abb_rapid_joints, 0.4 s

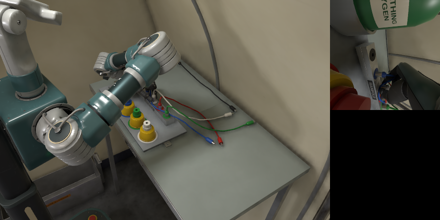R joints 111 -1 -117 107 -109 108 -91, 468 4 55, 4 -73 -69, 100 0 6, 0, tips 14 37 124, 15 60 126, 6 44 63, -10 41 57, -21 38 54. Torso joints 625. Base. Camera -93 -688 794, 50 55 -67, 74 -67 0
MoveAbsJ [111.1,-1.2,-116.8,107.4,-109.2,108.4,-91.2], vmax, fine, tool0;
g_MoveTo 0.1;
Set_thumb [13.7,36.7,123.8];
Set_index [15.5,59.9,125.7];
Set_middle [6.5,43.7,63.4];
Set_ring [-9.5,40.9,57.3];
Set_little [-20.6,38.3,53.5];
Set_torso [625.1];
Set_base [0.0,0.0,0.0];

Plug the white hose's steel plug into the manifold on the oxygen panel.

MoveAbsJ [110.4,-1.4,-117.5,106.9,-109.7,107.8,-91.2], vmax, fine, tool0;
g_MoveTo 0.0;
Set_thumb [17.2,49.5,120.1];
Set_index [17.6,45.0,120.7];
Set_middle [6.4,43.6,63.0];
Set_ring [-9.7,41.1,56.7];
Set_little [-20.1,38.3,53.9];
